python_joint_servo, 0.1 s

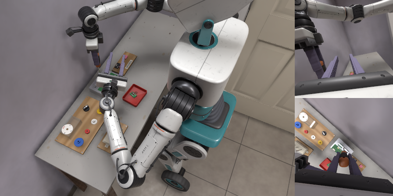R joints 98 -10 -89 50 94 -93 26, 528 83 987, 5 1 -100, 57 -82 2, 33. L joints 12 52 -32 122 -47 25 -91, 430 45 1018, 37 -93 5, -91 -37 -20, 47. Torso joints 347. Base. Camera -59 656 1887, 25 -47 -85, -88 -47 -1
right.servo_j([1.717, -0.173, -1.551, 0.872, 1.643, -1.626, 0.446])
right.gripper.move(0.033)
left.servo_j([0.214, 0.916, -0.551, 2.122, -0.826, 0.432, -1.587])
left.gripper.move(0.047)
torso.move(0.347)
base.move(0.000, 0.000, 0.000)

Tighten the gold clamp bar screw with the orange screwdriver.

right.servo_j([1.714, -0.168, -1.557, 0.876, 1.645, -1.619, 0.926])
right.gripper.move(0.000)
left.servo_j([0.216, 0.916, -0.552, 2.121, -0.826, 0.432, -1.586])
